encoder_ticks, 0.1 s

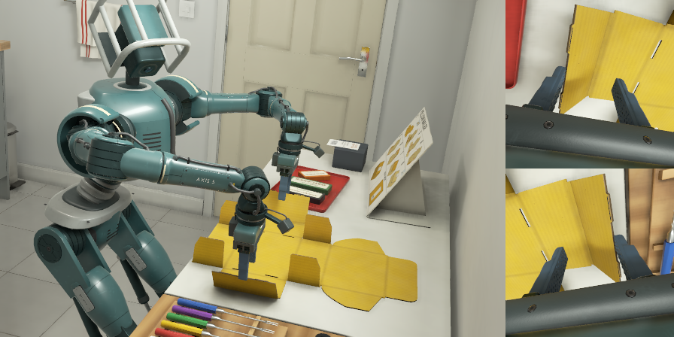R joints 112 49 -119 89 110 -77 26, 502 -279 883, -1 10 -100, 14 -99 -10, 62. L joints 88 49 -84 109 93 -90 69, 435 179 882, 1 -9 -100, 15 -98 9, 61. Torso joints 292. Base. Camera 930 -1521 1609, -31 88 -35, 93 36 9
3327,2610,700,3066,3298,1173,2346,62,3055,2602,1092,3292,3103,1023,2838,61,292,0,0,2048

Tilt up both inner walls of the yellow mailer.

3327,2593,725,3078,3343,1180,2372,60,3055,2561,1116,3278,3124,1049,2865,60,291,0,0,2048
